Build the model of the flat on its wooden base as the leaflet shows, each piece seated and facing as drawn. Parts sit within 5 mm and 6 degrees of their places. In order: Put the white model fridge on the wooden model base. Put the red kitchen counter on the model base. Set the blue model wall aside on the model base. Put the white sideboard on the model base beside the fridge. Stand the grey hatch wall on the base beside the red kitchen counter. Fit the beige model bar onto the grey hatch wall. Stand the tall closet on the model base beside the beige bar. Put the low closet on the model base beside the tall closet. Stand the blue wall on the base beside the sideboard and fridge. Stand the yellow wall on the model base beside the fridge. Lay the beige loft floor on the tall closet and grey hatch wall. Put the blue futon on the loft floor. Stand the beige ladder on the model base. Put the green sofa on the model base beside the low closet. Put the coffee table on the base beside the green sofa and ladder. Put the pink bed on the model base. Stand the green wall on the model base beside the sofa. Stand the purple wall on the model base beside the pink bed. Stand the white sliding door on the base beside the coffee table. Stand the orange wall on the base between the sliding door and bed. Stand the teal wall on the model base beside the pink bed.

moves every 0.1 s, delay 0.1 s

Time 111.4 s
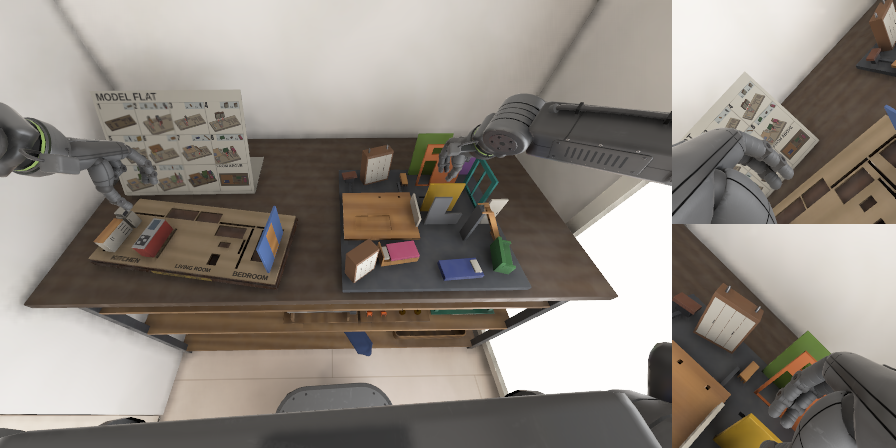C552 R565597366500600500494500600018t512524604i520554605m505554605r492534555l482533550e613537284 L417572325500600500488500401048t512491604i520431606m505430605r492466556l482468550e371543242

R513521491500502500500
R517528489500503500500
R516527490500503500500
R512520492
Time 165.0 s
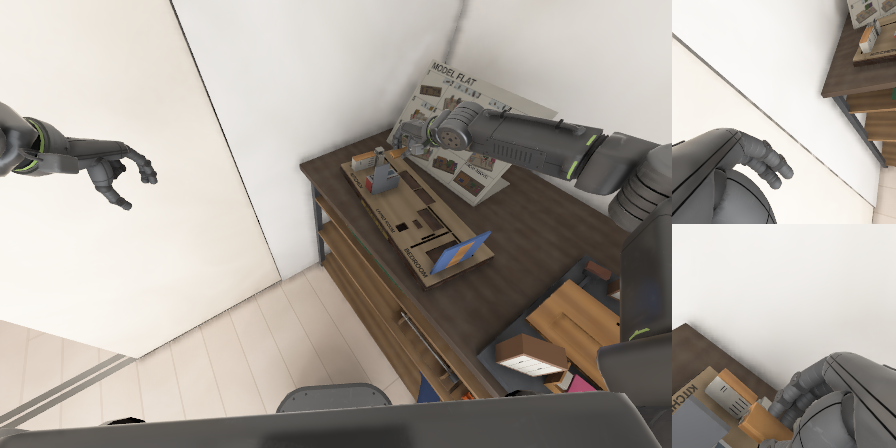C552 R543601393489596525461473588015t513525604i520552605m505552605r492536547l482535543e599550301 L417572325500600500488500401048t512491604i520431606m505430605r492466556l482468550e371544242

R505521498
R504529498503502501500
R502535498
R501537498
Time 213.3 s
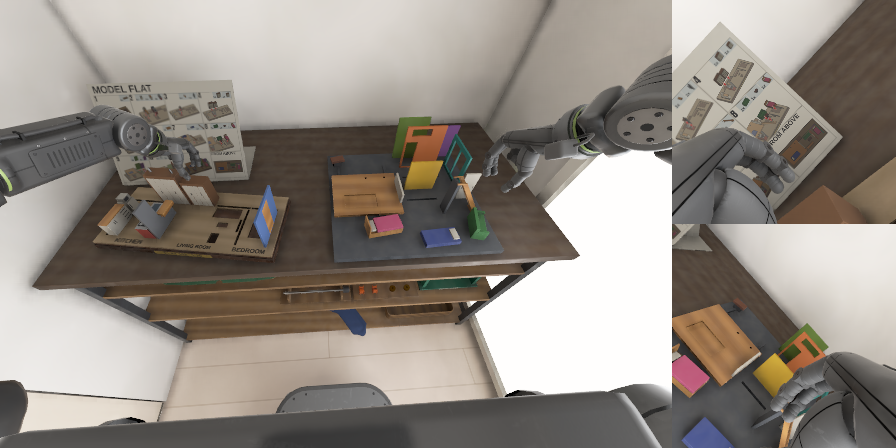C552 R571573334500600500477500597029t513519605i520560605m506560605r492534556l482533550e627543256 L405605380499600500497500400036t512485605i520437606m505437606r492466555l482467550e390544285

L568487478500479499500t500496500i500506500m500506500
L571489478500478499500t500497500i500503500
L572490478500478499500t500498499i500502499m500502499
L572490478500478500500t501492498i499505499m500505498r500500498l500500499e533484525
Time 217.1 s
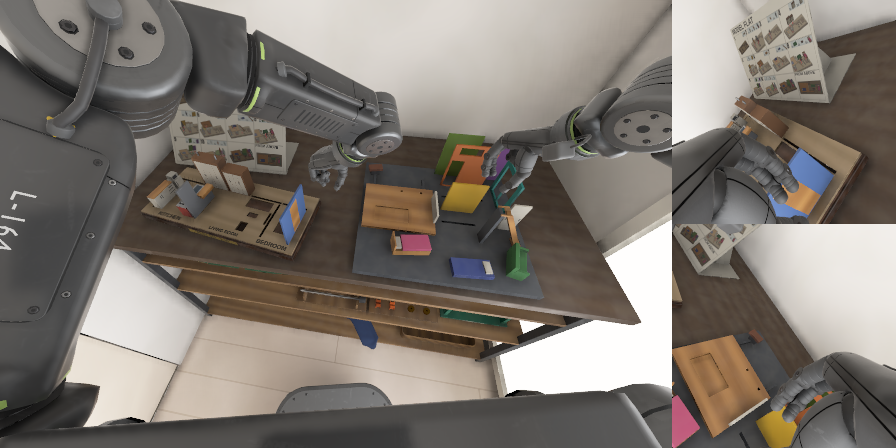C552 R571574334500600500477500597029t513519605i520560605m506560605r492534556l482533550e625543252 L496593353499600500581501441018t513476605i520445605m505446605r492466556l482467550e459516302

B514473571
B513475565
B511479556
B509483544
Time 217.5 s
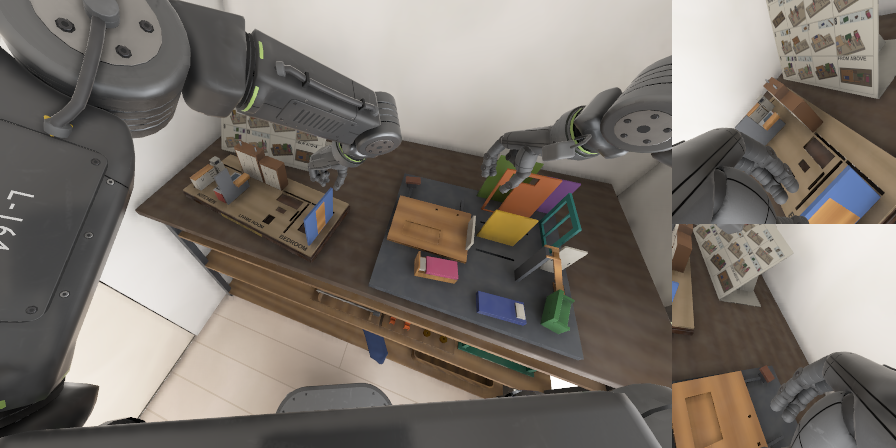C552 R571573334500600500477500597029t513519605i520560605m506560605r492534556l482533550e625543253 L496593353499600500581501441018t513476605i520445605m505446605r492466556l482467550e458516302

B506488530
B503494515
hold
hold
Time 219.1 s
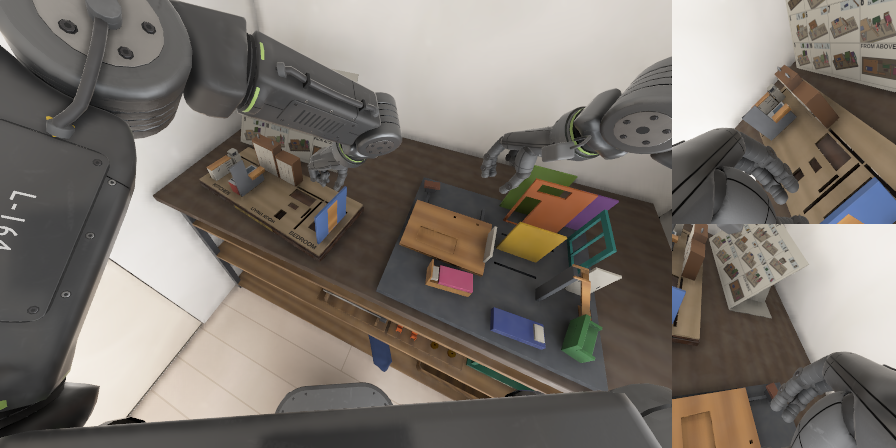C552 R571574334500600500477500597029t513519605i520560605m506560605r492534556l482533550e626542257 L497593353499600500581501441018t513476605i520445605m505446605r492466556l482467550e458515302

hold
hold
hold
L499509499
L500517499500499499500
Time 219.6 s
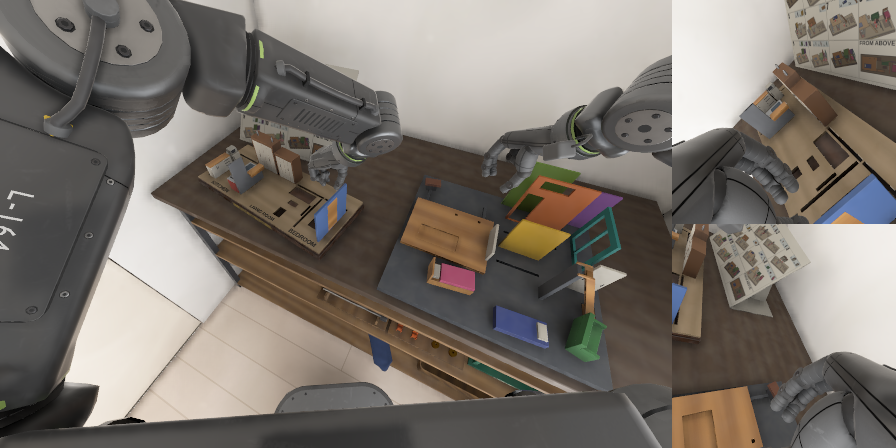C552 R571573334500600500477500597029t513519605i520560605m506560605r492534556l482533550e626543257 L497593353499600500581501441018t513476605i520445605m505446605r492466556l482467550e458516302

L500517499e500514507
hold
hold
hold
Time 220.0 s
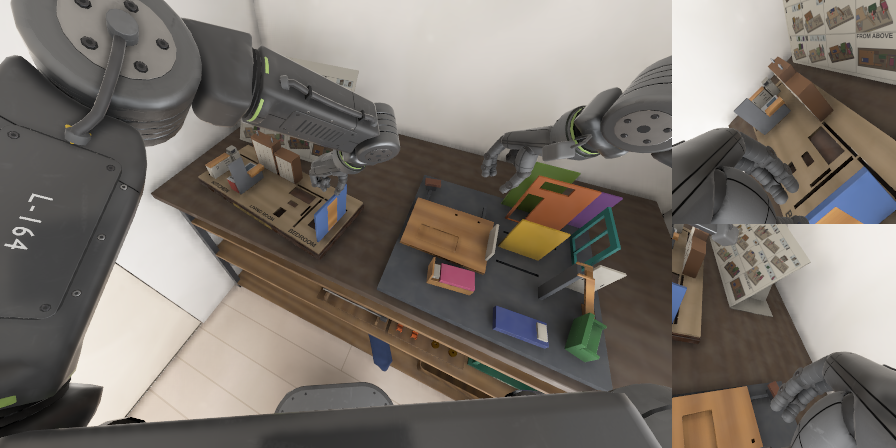C552 R571574334500600500477500597029t513519605i520560605m506560605r492534556l482533550e626543256 L497597353500600500581500442018t513476605i520445605m505446605r492466556l482467550e458519303

L499500498
hold
L499501499
L498509499
L498518499e501516506
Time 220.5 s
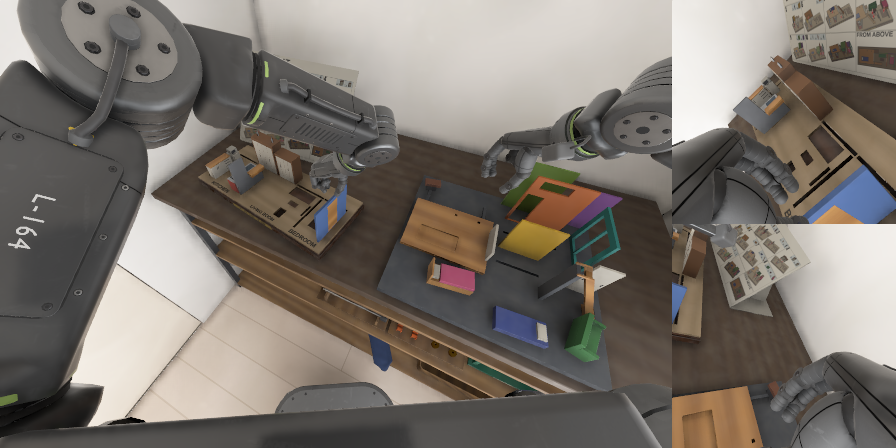C552 R571574334500600500477500597029t513519605i520560605m506560605r492534556l482533550e626543257 L497598353500600500582500442018t513476605i520445605m505446605r492466556l482467550e458520304

L498525499e501521508
L499527499e500523508
L499520499500500501500e501518506
L499512498
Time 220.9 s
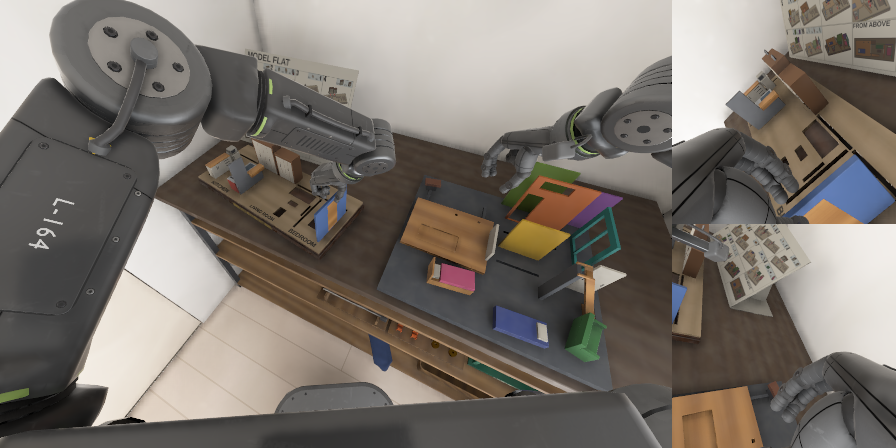C552 R571573334500600500477500597029t513519605i520560605m506560605r492534556l482533550e626543257 L497604353500600500582500442018t513476605i520445605m505446605r492466556l482467550e458524305

hold
Lt500496500i500501501m500503500
Lt500494500i500503501m500505500
Lt500494500i500504500m500505500
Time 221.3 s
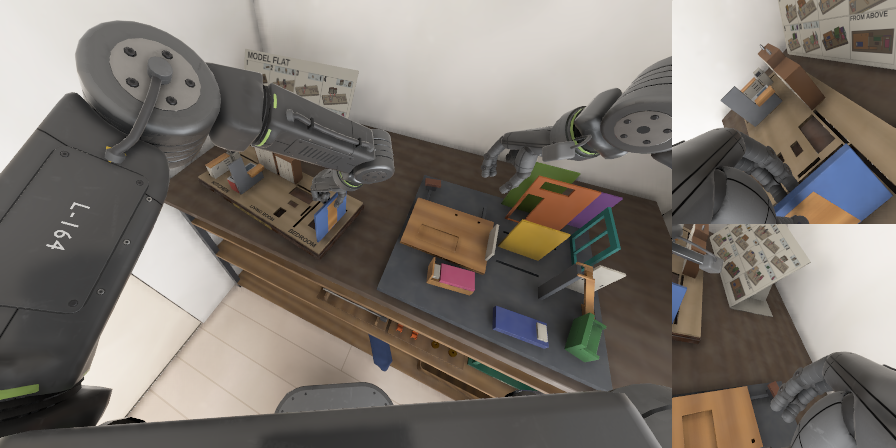C552 R571574334500600500477500597029t513519605i520560605m506560605r492534556l482533550e626543257 L496608353499600500582501442015t513474605i520445606m505447605r492466556l482467550e458527306

Lt500495500i500506500m500505500
Lt500495500i500506500m500505500
Lt500495500i500506500m500506500
Lt500500499i500507500m500501500
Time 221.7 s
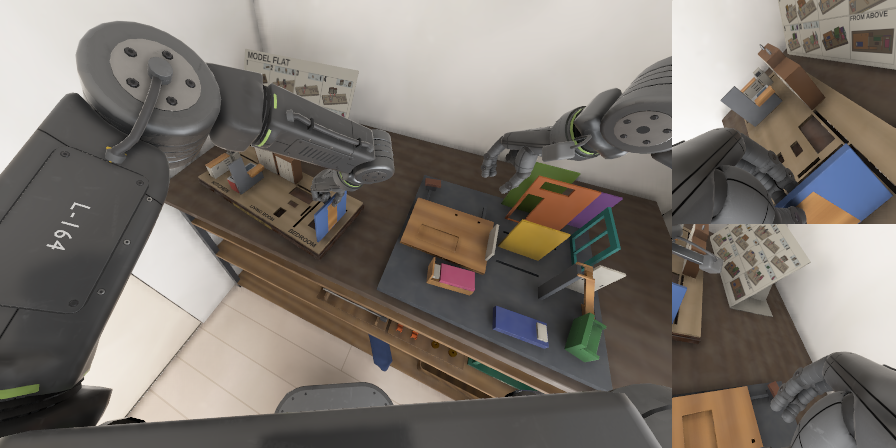C552 R571574334500600500477500597029t513519605i520560605m506560605r492534556l482533550e626543257 L496608353499600500582501442005t513469605i520451606m506452606r492466556l482467550e458527306

Lt500492497i500504498m499504497
Lt502478491i498509496m499509495r500500498l501500498
Lt504467483i497513493m499514492
Lt505466481i496515492m499515491r500500497
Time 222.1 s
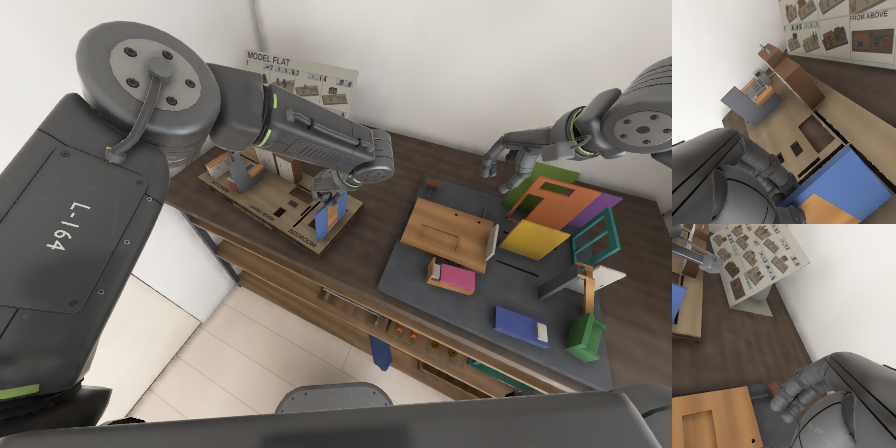C552 R571574334500600500477500597029t513519605i520560605m506560605r492534556l482533550e626543257 L496608353499600500582501442002t513468605i520454606m505454605r492466555l482467550e458527306

Li495516492m499516491l501500498
Lr500500498
Lr500500498l500500498
Lr500500498l500500498
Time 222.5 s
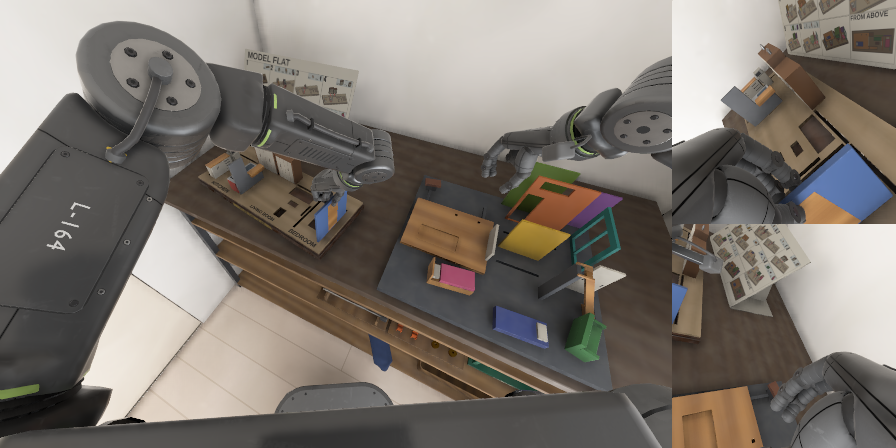C552 R571574334500600500477500597029t513519605i520560605m506560605r492534556l482533550e626543257 L496608353499600500582501442000t513467605i524455605m506455605r492466552l483467547e458527306

hold
Li492516492r500500498l500500498
L499498499
L499490499
L498480499m498515491r500499498l500499499e499486495
L493467500e496475491
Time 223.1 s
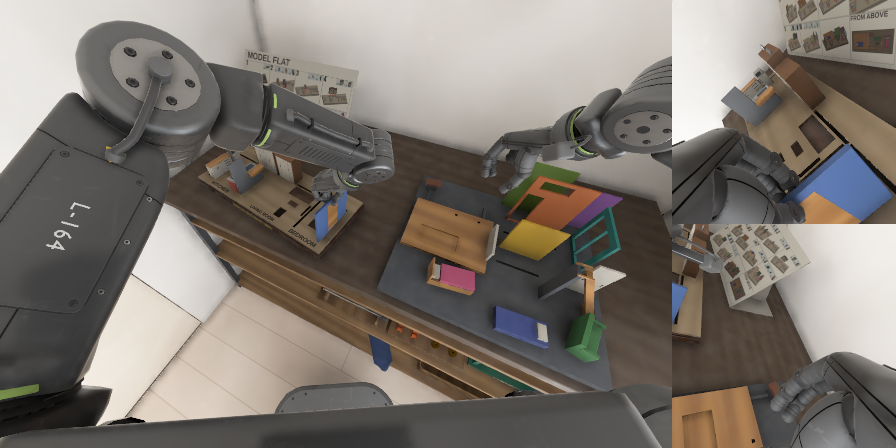C552 R571574334500600500477500597029t513519605i520560605m506560605r492534556l482533550e626543256 L496607353499600500582501442000t513467604i522455605m506454605r492467549l482467544e458527306

L484458502500499499500e490469489
L467458506501498499500e477468489
L451464511501497500500e467471489
L439470513501496500500t505467481i494517491r499499499l500499499e460476490
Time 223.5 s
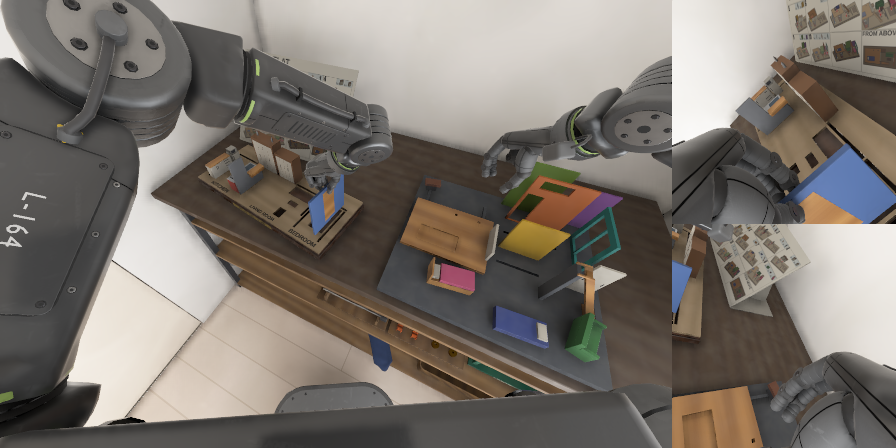C552 R571573334500600500477500597029t513519605i520560605m506560605r492534556l482533550e626543257 L493596354500600500582500443000t513467604i522455605m505454605r492466548l482466544e454518303

L433472515501496500500e457481490
L431473515501495500500e455484489
L431474515501495501500e456488488
L431474515502495501500e458490487
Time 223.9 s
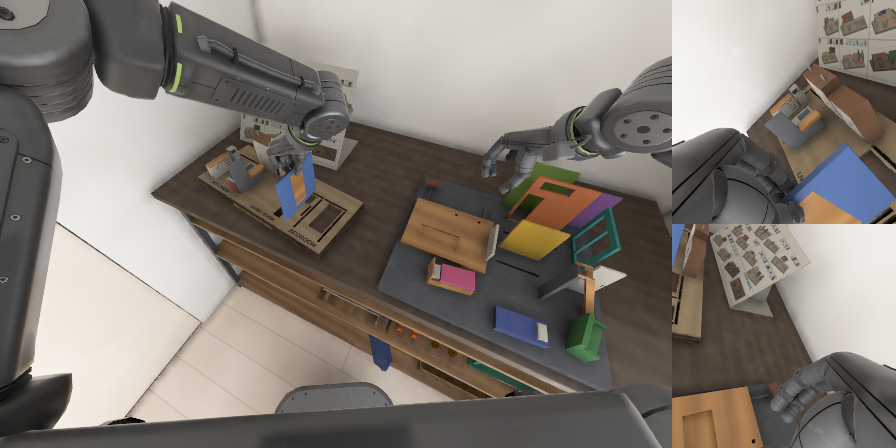C552 R571574334500600500477500597029t513519605i520560605m506560605r492534556l482533550e626543256 L474587359500600501584501446000t513467604i520454605m505454605r491465547l482465543e441511300

L431474515502496501500e460493486
L431474515502496500500e461494485
L430474515501496500500e463497486
L430476515501495501500e466499487
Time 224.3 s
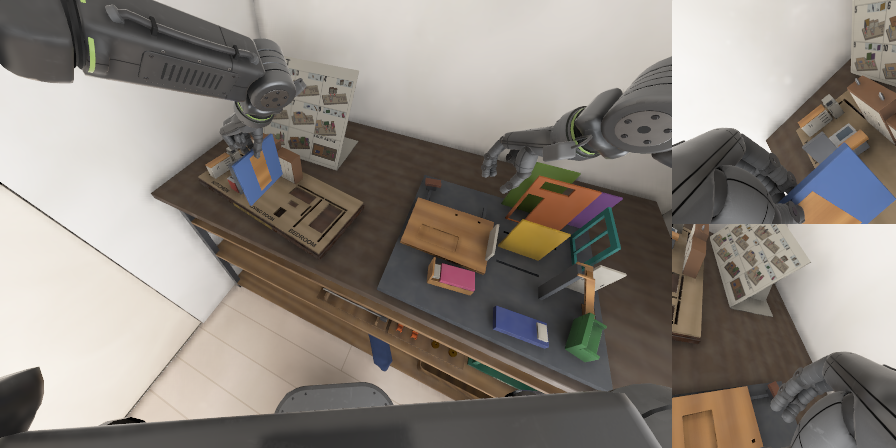C552 R571573334500600500477500597029t513519605i520560605m506560605r492534556l482533550e626543256 L453579364499600503587502450000t513467604i520454605m505454605r491465547l482465543e428508295

L430479514502495501500e469502488
L430488515502495501500e468510492
L429499515502496501500e469517495
L431515515502496501500e473522500
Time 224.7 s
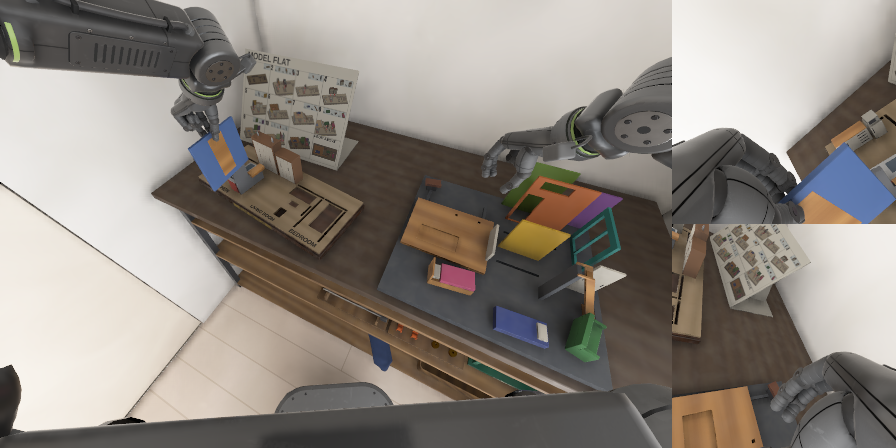C552 R571574334500600500477500597029t513519605i520560605m506560605r492534556l482533550e627543256 L432573369499600504589503455000t513467604i520454605m505454605r491465547l482465543e418508291

L433526514502496501500e475527502
L436535513502496500500e475534505
L437538513502496500500e474541506
L439541513502496501500e474549506
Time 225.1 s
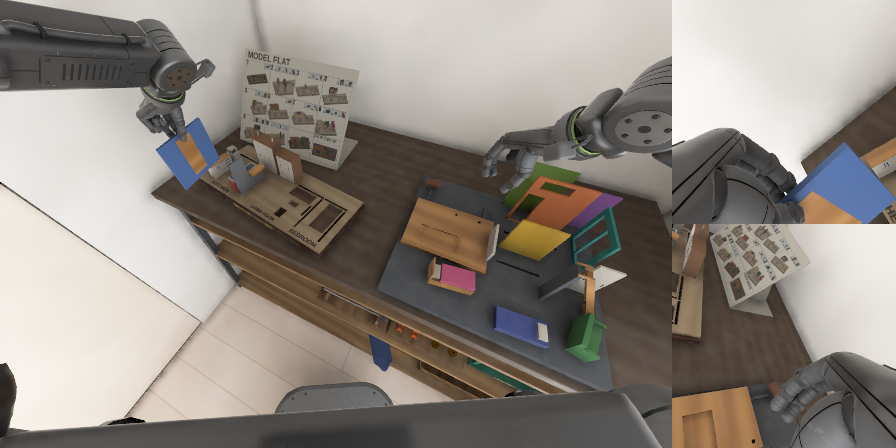C552 R571573334500600500477500597029t513519605i520560605m506560605r492534556l482533550e627543256 L411579374499600505591504458000t513467604i520454605m505454605r491465547l482465543e409515291

L439543513502496501500e478552506
L441545512502496501500e484553508
L445545511502496501500e492548508
L455542508e496543507
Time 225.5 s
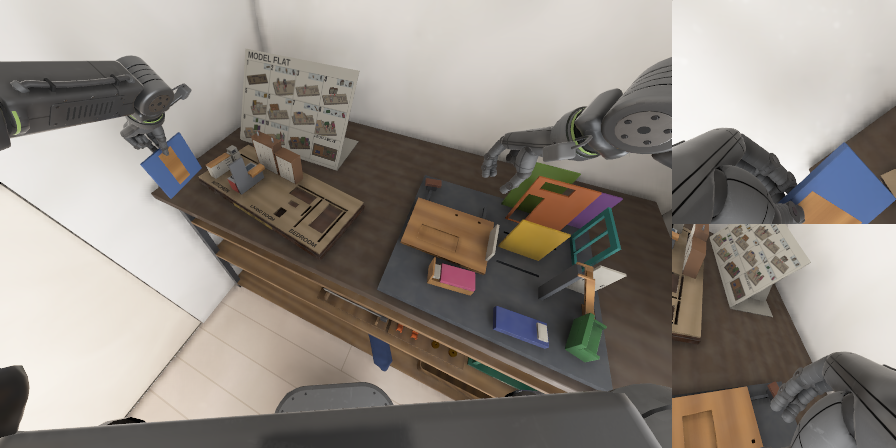C552 R571574334500600500477500597029t513519605i520560605m506560605r492534556l482533550e627543256 L392591378498600507593504462000t513467604i520454605m505454605r491465547l482465543e402530293

L467536505502498501500e499536507
L480525502e500525505
Le500516503
hold
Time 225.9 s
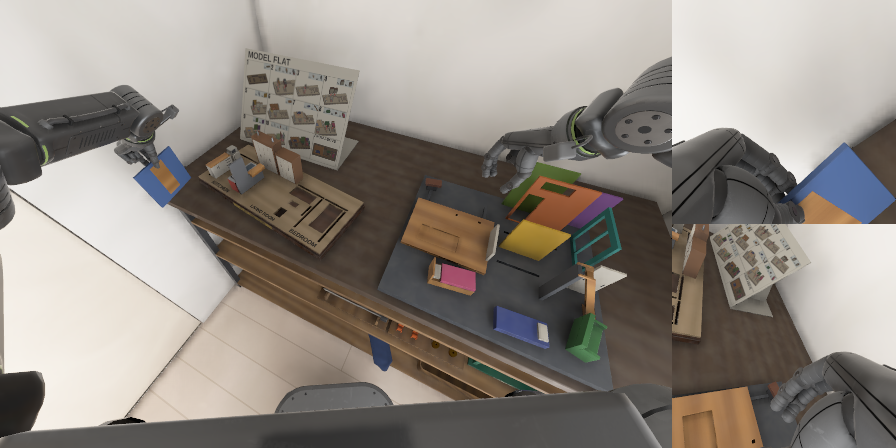C552 R571573334500600500477500597029t513519605i520560605m506560605r492534556l482533550e627543256 L380603381498600507593505465000t513467604i520454605m505454605r491465547l482465543e401541294

hold
hold
hold
hold
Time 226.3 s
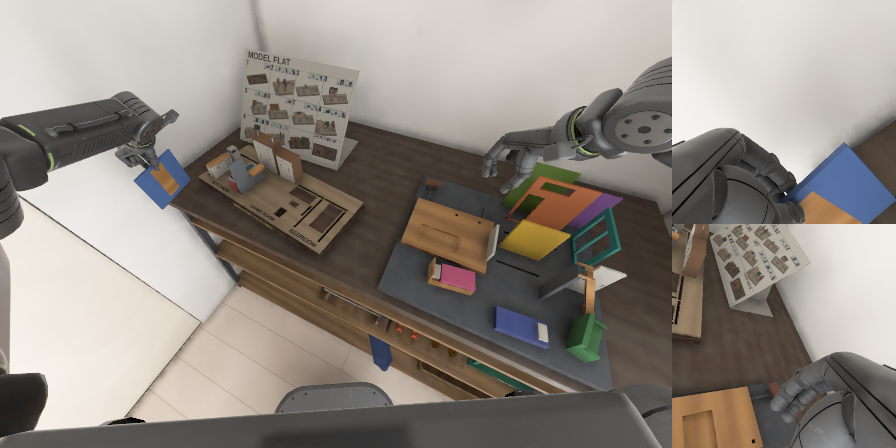C552 R571573334500600500477500597029t513519605i520560605m506560605r492534556l482533550e627543256 L379605381497600508593506465000t513467604i520454605m505454605r491465547l482465543e400543294

hold
L501499499
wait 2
R500497499 L501497499
R500491499e500491501 L501491499e503493502
R500482499e500484502 L501482499e503485502
R500473498e499477502 L500473499e502477501
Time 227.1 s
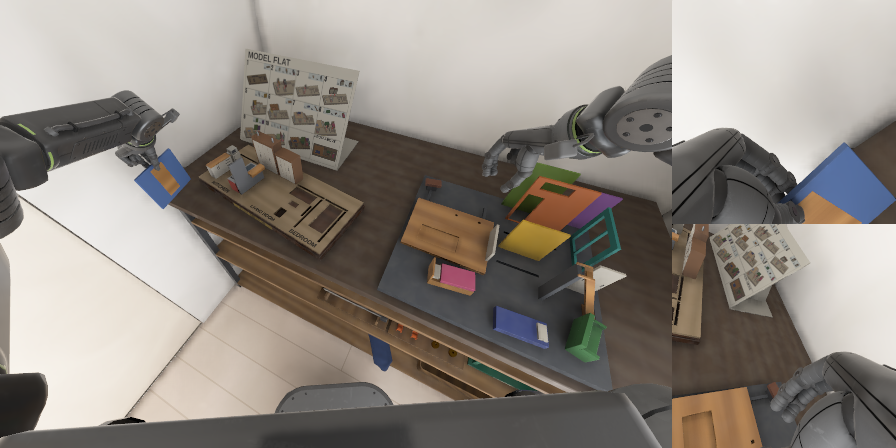C552 R571573334500600500477500597029t513519605i520560605m506560605r492534556l482533550e627543256 L380604381497600508593506465000t513467604i520454605m505454605r491465547l482465543e400544294

R500471498e499474502 L500470498e501475502
R500472498e500473502 L500471498e502475501
R500474499e500474502 L500474498e502476502
R500474499e500474502 L500474499e502476502
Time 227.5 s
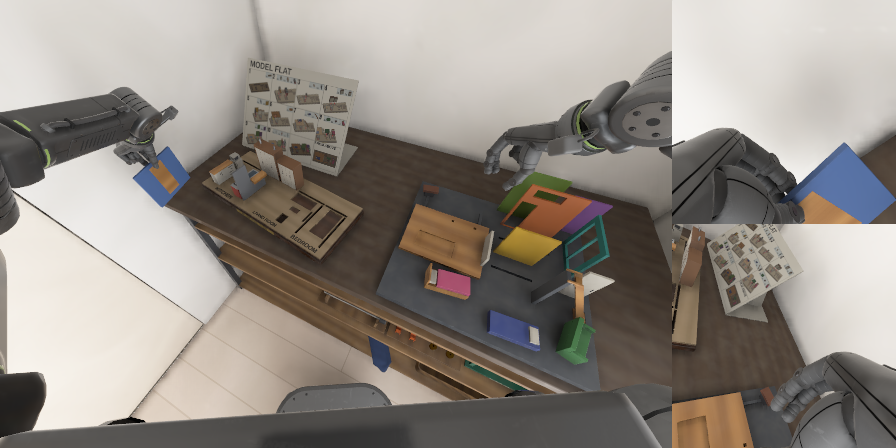C552 R571571334500600500477500597029t513519605i520560605m506560605r492534556l482533550e627543257 L380603381497600508593506465000t513467604i520454605m505454605r491465547l482465543e400543294

R500472499e500471502 L500472499e502474502
R500473499e500470501 L500473499e502474502
R500479498e500473500 L500478498e503477503
hold
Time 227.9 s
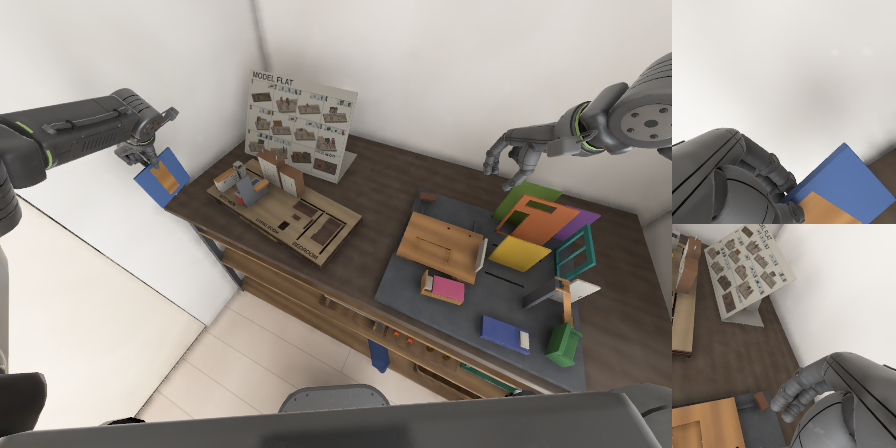C552 R571572334500600500477500597029t513519605i520560605m506560605r492534556l482533550e627544256 L380604381497600508593506465000t513467604i520454605m505454605r491465547l482465543e400544294

R500494499
L500497499
hold
hold
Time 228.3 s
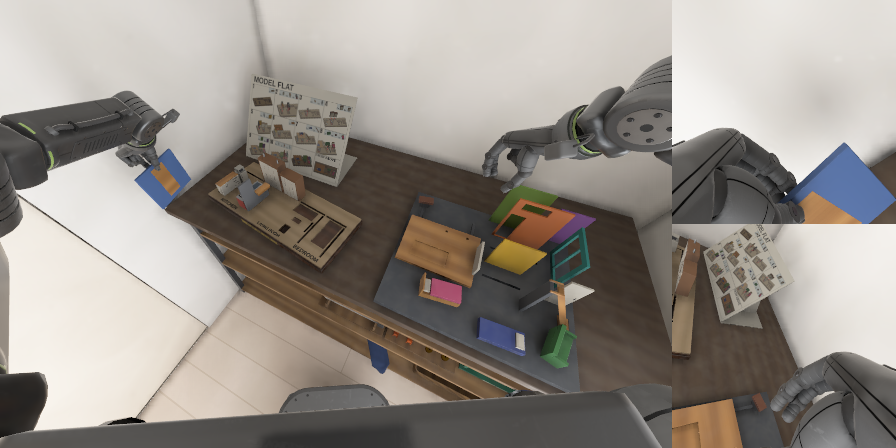C552 R572573334500600500477500597029t513519605i520560605m506560605r492534556l482533550e627543256 L380604381497600508593506465000t513467604i520454605m505454605r491465547l482465543e401543295

hold
B501502497
B504509486
B509519468
B514529451
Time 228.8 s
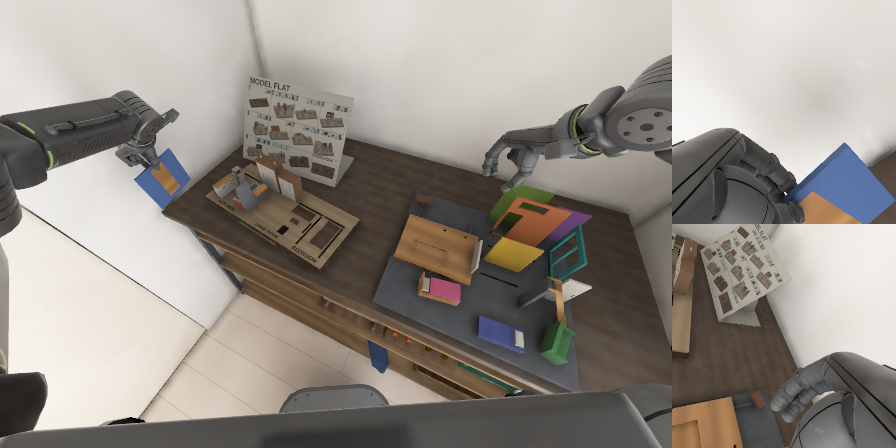C552 R571573334500600500477500597029t513519605i520560605m506560605r492534556l482533550e626543258 L379604381497600508593506465000t513467604i520454605m505454605r491465547l482465543e400543294

R495499500 B517535441
B518536439
B517533444
B513527455
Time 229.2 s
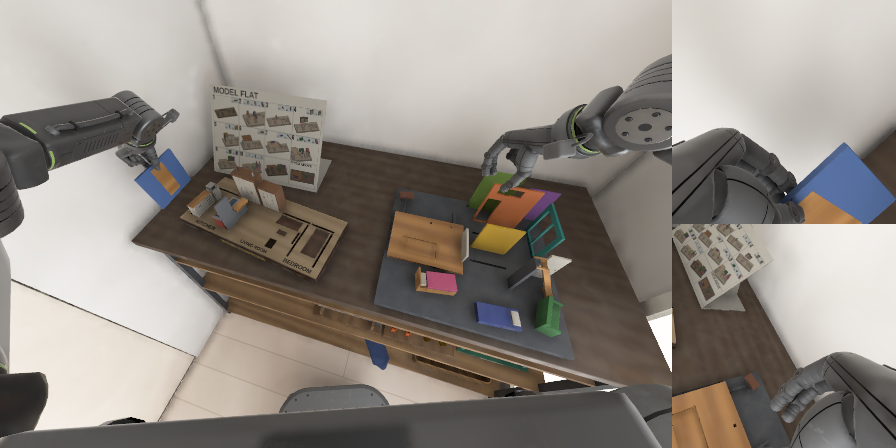C552 R572573334501600500477501597029t513519605i520560605m506560605r492534556l482533550e629542258 L380605381497600508593505465000t513467604i520454605m505454605r491465547l482465543e402543292

B508517471
hold
hold
hold
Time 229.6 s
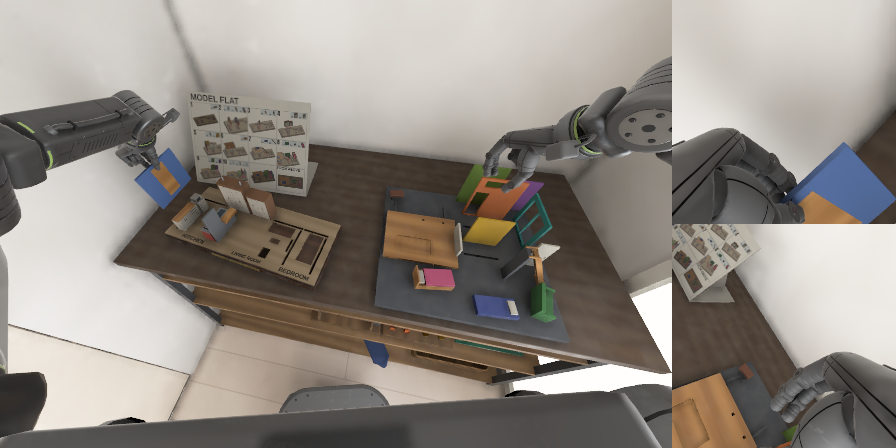C552 R572573334500600500477500597029t513519605i520560605m506560605r492534556l482533550e628543255 L380604381497600508593505465000t513467604i520454605m505454605r491465547l482465543e401542294

hold
hold
hold
hold
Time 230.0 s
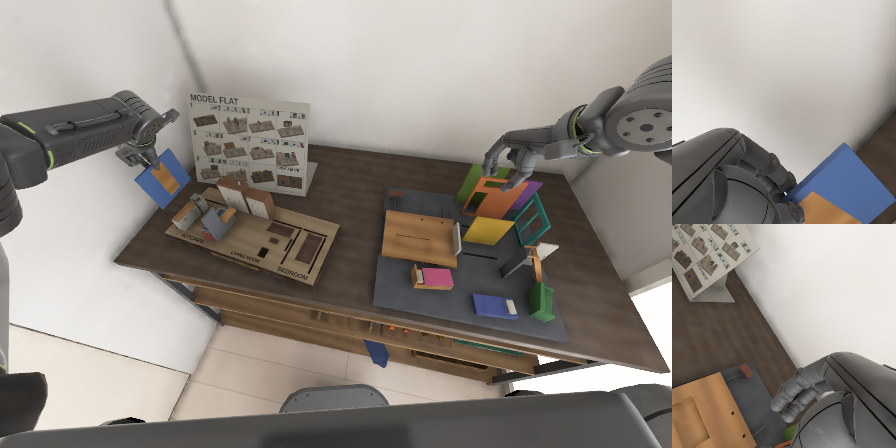C552 R571573334500600500477500597029t513519605i520560605m506560605r492534556l482533550e627543256 L380604381497600508593506465000t513467604i520454605m505454605r491465547l482465543e401543295

hold
hold
hold
hold
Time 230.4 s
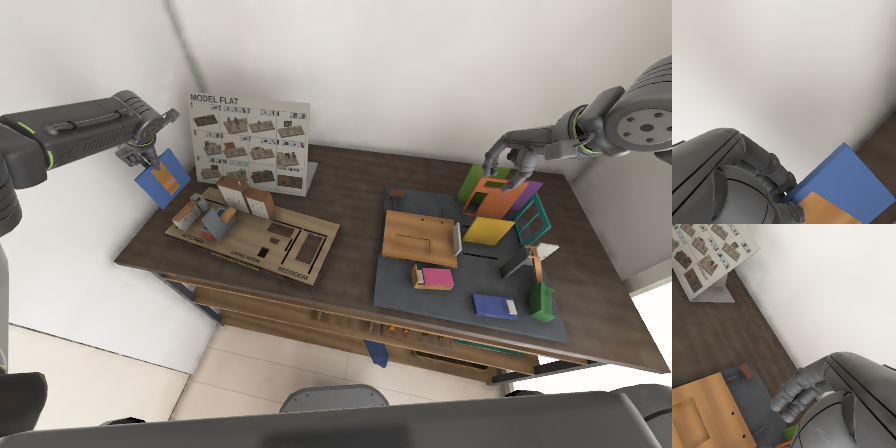C552 R571573334500600500477500597029t513519605i520560605m506560605r492534556l482533550e627543256 L380604381497600508593506465000t513467604i520454605m505454605r491465547l482465543e400543295

L498508496500501499500
L498518493499501498500
L498528492499501498500
L498535494e500523501
L499537496
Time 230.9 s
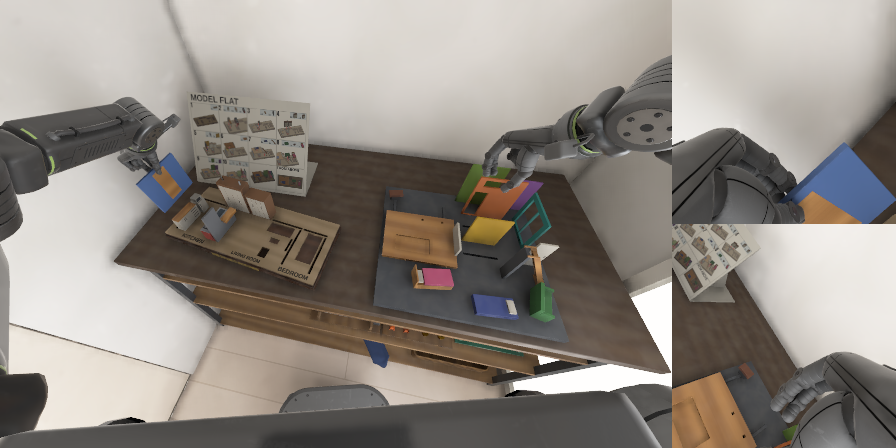C552 R571573334500600500477500597029t513519605i520560605m506560605r492534556l482533550e627543256 L379610380499600507593504464000t513467604i520454605m505454605r491465547l482465543e400546294

L499535498
L500524498
L500513498
hold
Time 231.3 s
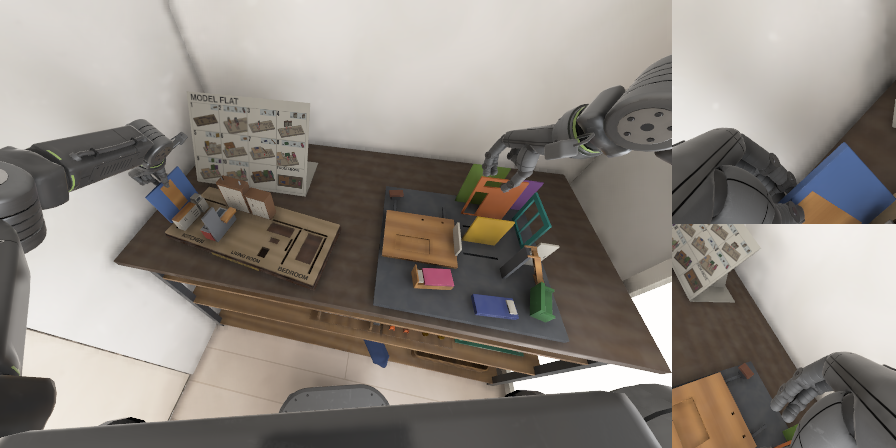C552 R571573334500600500477500597029t513519605i520560605m506560605r492534556l482533550e627543256 L379619380499600507593503464000t513467604i520454605m505454605r491465547l482465543e401551295

hold
hold
hold
L504501498500501500500
L508502496
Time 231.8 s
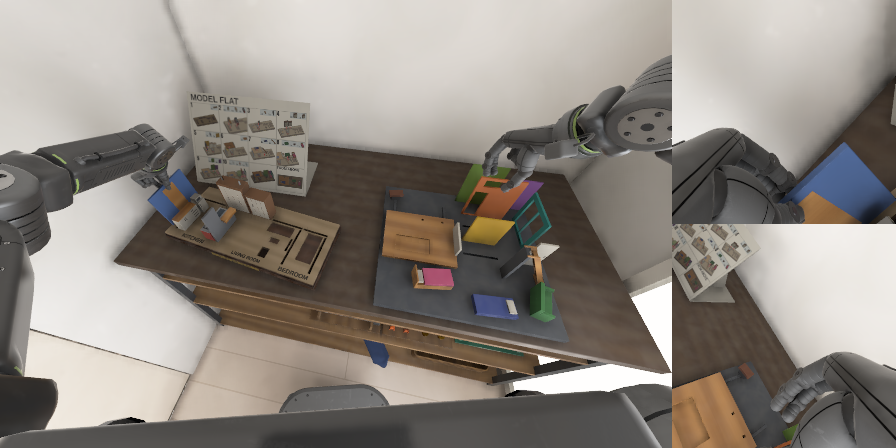C552 R571573334500600500477500597029t513519605i520560605m506560605r492534556l482533550e627543256 L379621379499600507593503464000t513467604i520454605m505454605r491465547l482465543e401552295

L508501496
hold
hold
hold
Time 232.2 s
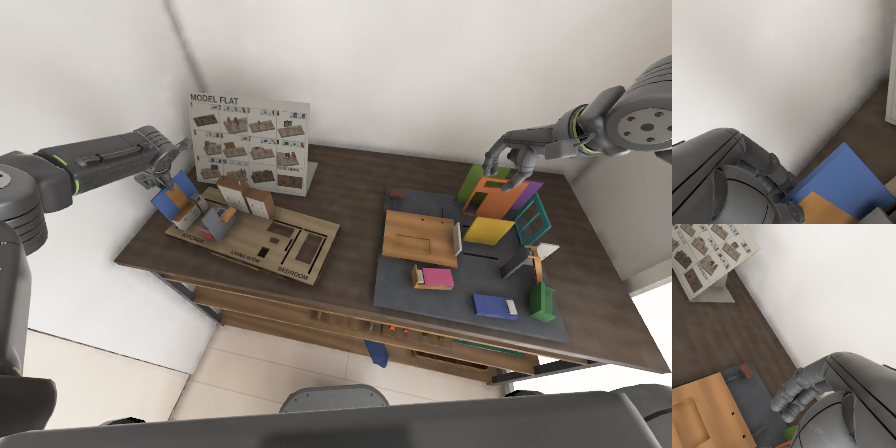C552 R571573334500600500477500597029t513519605i520560605m506560605r492534556l482533550e627543256 L381621379499600507593504463000t513467604i520454605m505454605r491465547l482465543e400552295

hold
L500500498
L500501498
L500503498
L500504498
L500505498
